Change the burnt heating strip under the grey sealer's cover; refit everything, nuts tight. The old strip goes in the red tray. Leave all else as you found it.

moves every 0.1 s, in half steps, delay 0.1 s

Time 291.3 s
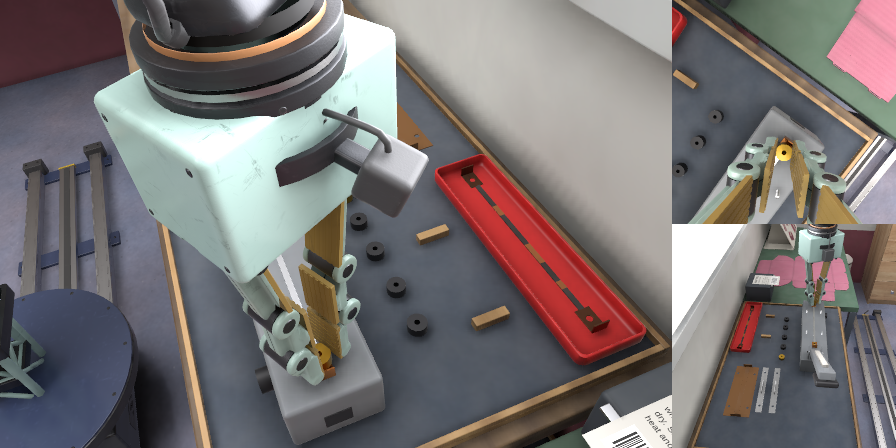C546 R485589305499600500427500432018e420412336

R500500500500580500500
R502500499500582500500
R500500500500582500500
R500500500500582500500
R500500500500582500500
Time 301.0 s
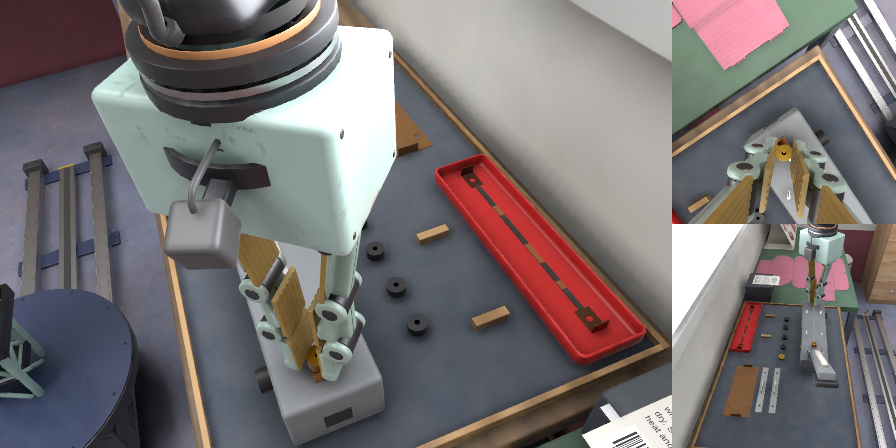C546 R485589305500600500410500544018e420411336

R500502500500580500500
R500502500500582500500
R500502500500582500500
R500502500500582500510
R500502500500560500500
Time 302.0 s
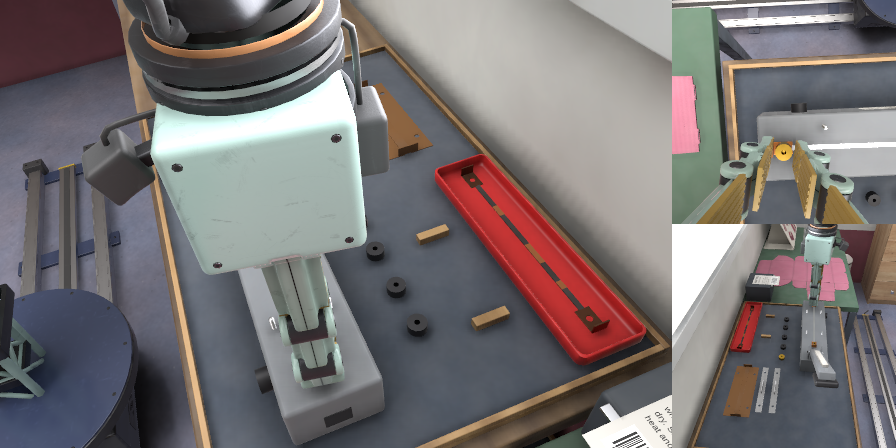C546 R485589305500600499483500599027e420411336

R500498500502422499500
R500500500501416502500
R500500500501416502500
R503500501500418500500
R499500498500418500500
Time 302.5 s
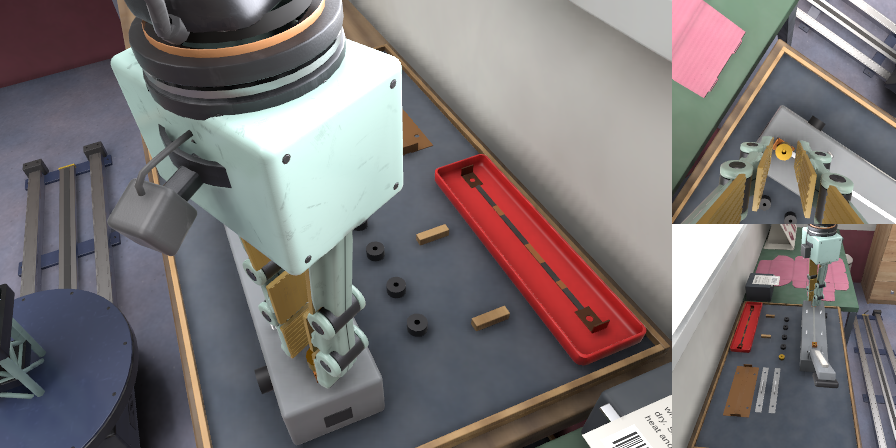C546 R485589305499600500423500564028e420411336

R500500500500420500500
R500500500500420500500
R500500500500418500500
R500500500501418502500
R500500500501418502500
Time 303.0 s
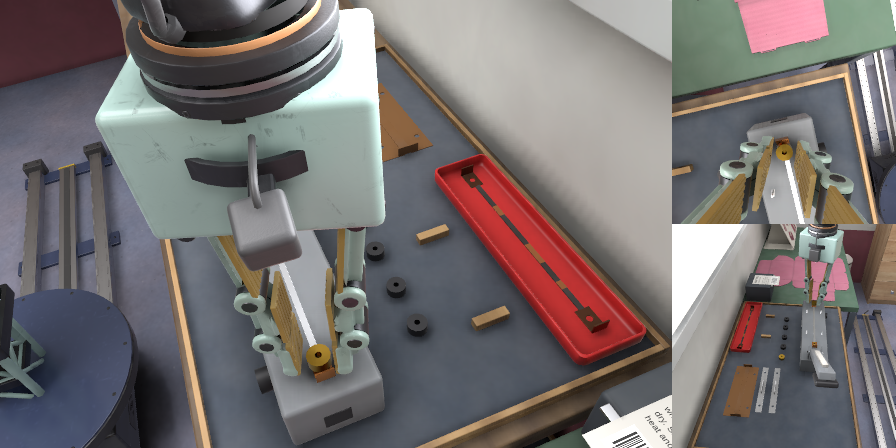C546 R485589305500600499400500494028e420411336

R500500500500418500500
R500500500502420499500
R500500500500420500500
R500500500500418500500
R500500500500418500500
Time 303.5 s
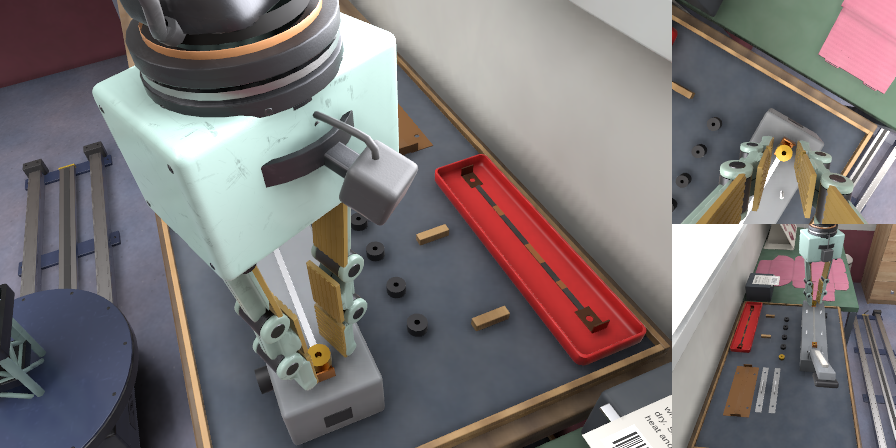C546 R485589305500600500431500428028e420411336

R500500500500418500500
R500500500500418500500
R500500500500420500500
R500500500501420502500
R500500500501418502500
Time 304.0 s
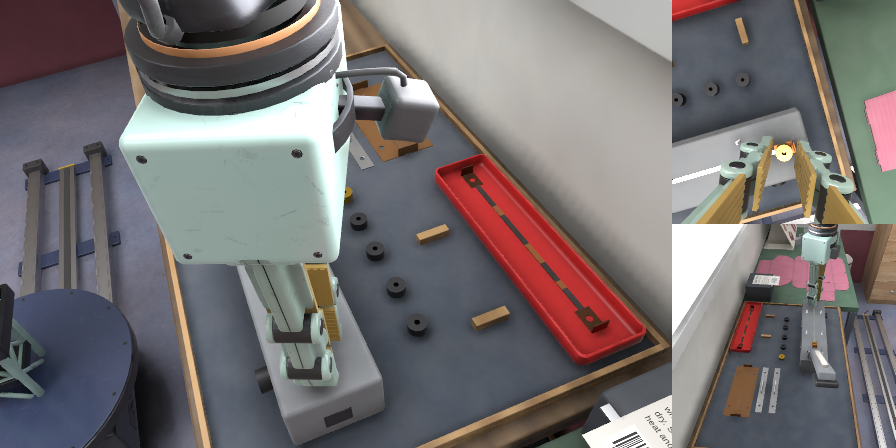C546 R485589305500600500499500400028e420411336

R500500500500418500500
R500500500500418500500
R500500500500420500500
R500500500500420500500
R500500500500418500500
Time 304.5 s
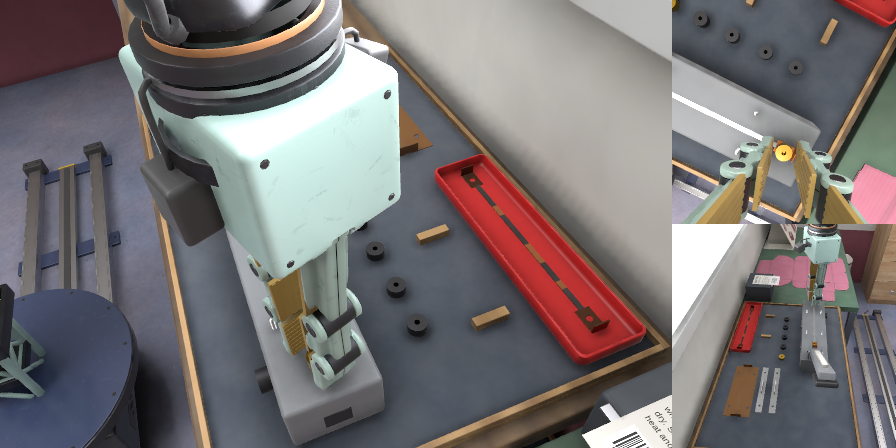C546 R485589305499600500568500427028e420411336

R500500500500418500500
R500500500500418500500
R500502500500418500500
R500502500500420500500
R500504500501434502500
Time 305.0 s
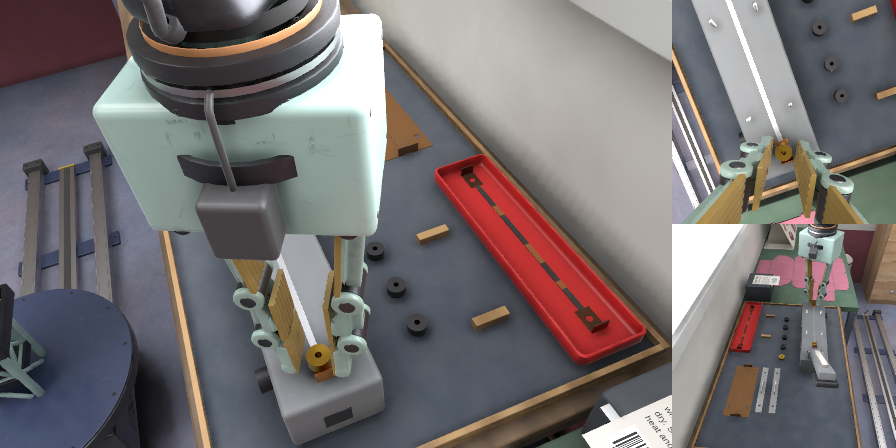C546 R485589305500600499600500494028e420411336

R500500500500466500500
hold
R500500500500500500500
hold
hold
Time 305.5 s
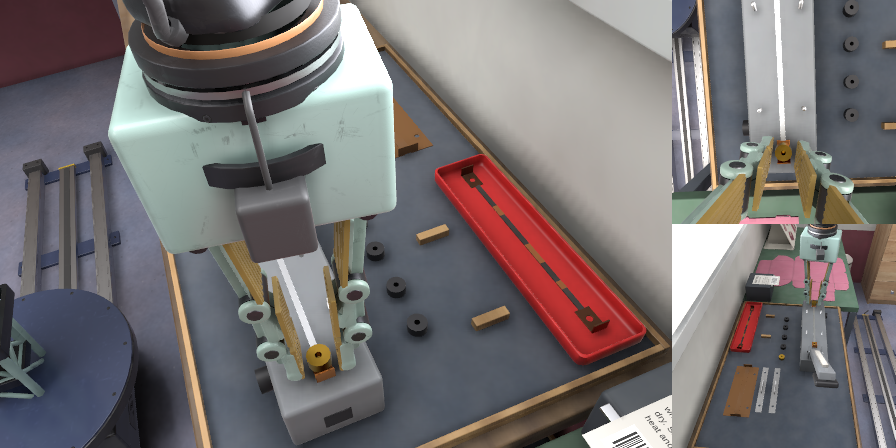C546 R485590305500600500599501517028e420411336

R498498501500500500472
hold
R500500500
hold
hold
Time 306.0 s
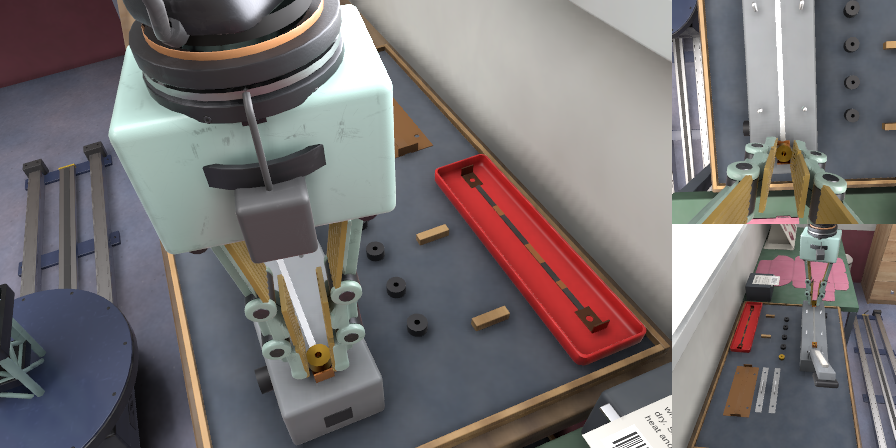C546 R485590305499600500599501517018e420412336

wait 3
R502500499500534500500
R502500499500570500500
R502500499500584500500
R500502500500584500500
R500502500502584499500
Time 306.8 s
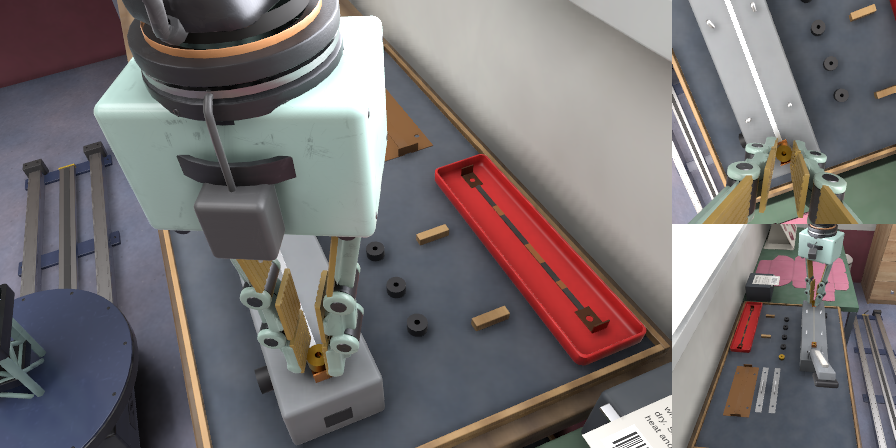C546 R485589305500600499597500478018e420411336

R500502500502584499500
R499502498503584501500
R500502500501584502500
R500502500501584502500
R500502500500584500500
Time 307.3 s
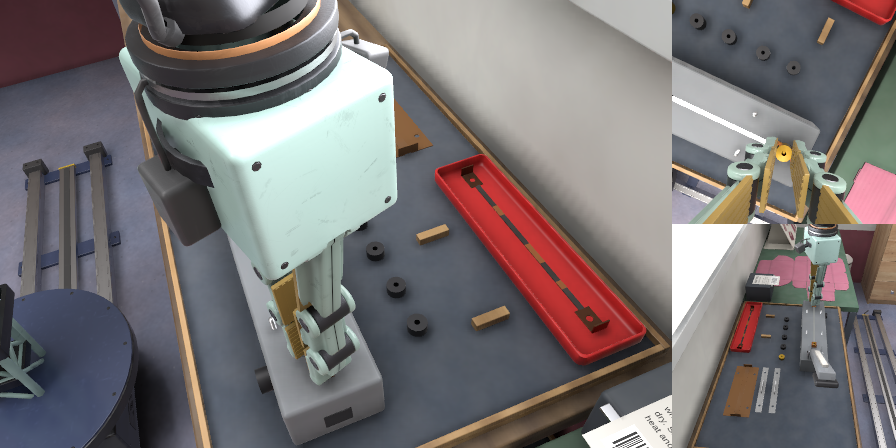C546 R485589305500600499554500416018e420411336

R499502498502584499500
R500502500500582500500
R500502500500582500500
R500502500501584502500
R500502500503584501500
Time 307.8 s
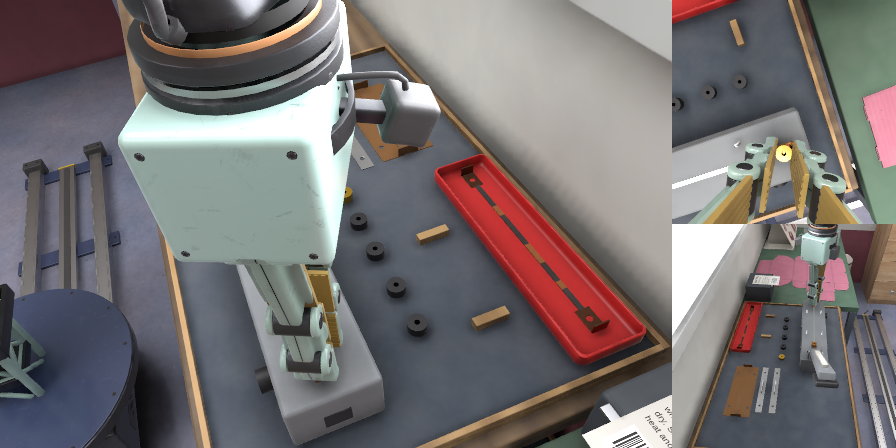C546 R485589305500600499480499402018e420411336

R498502501502584499500
R498502501500582500500
R498502501500574500500
R500502500500568500500
R498502501500566500500
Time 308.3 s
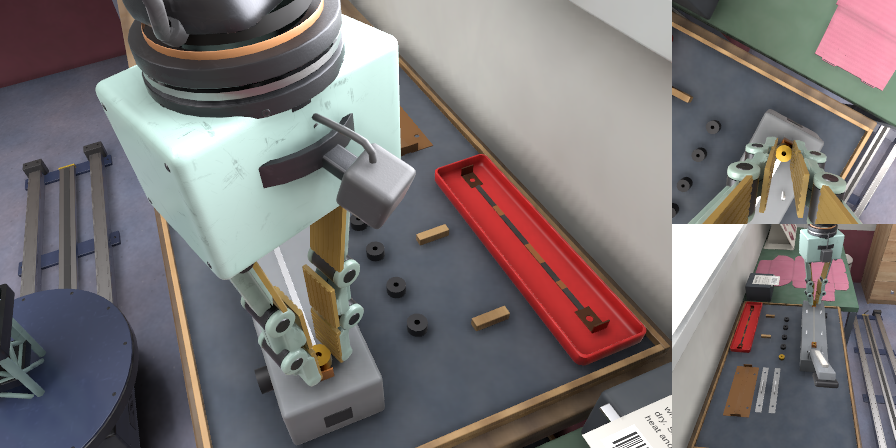C546 R485589304500600499420499441018e420411336

R501502502500566500500
R501502502502568499500
R501502502502568499500
R500502500500566500500
R500502500500566500500
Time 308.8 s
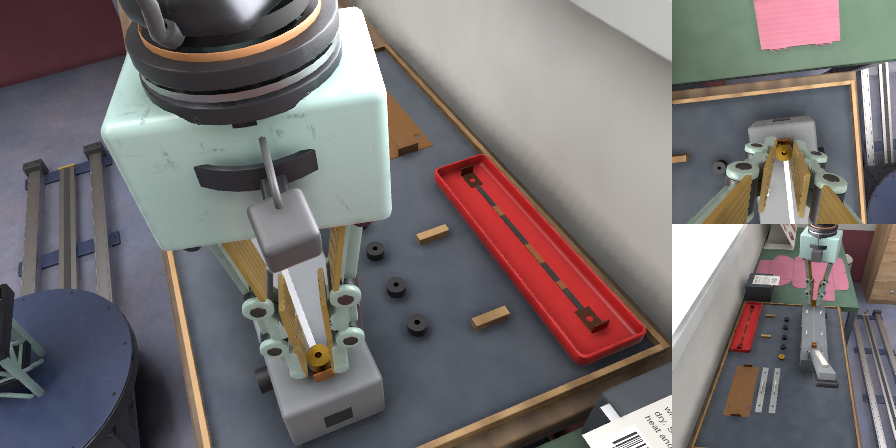C546 R485589305500600500400500497019e420411336

R500502500500566500500
R500502500503566501500
R501502502503566501500
R500502500500566500500
R500502500500566500500
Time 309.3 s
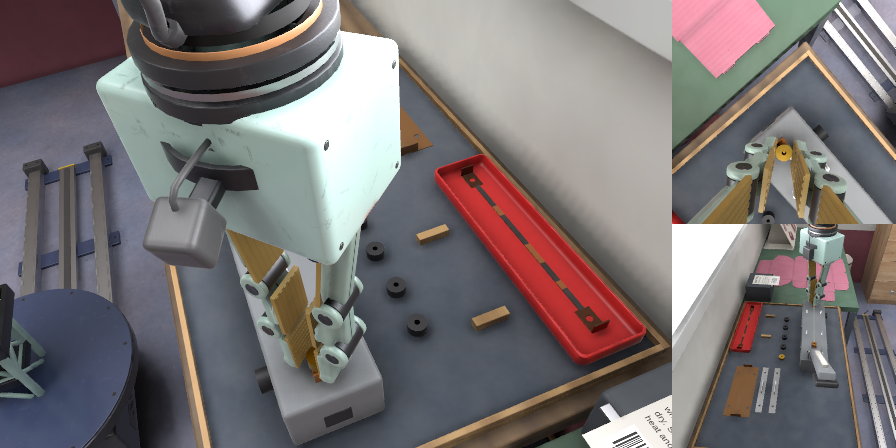C546 R485589305500600500416500554019e420411336

R500502500500566500500
R500502500502566499500
R500502500502558499500
R500502500500534500500
R500502500500512500500
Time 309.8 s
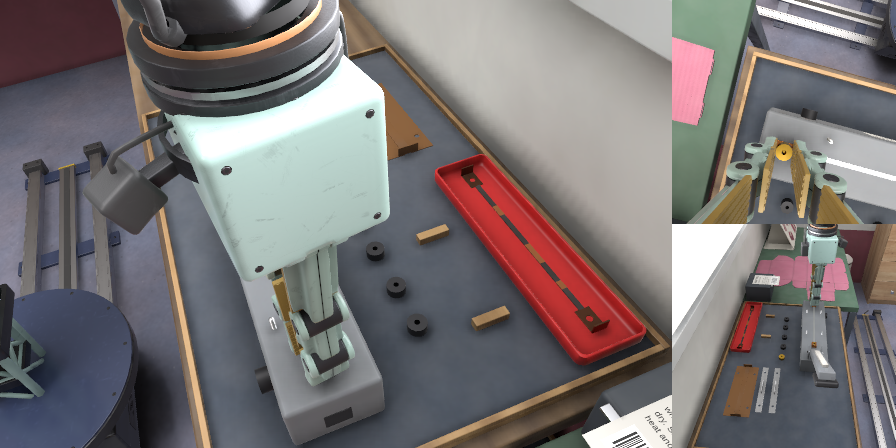C546 R485589305500600500459500591019e420411336

hold
hold
R500502500500500500510
R500502500500500500508
hold
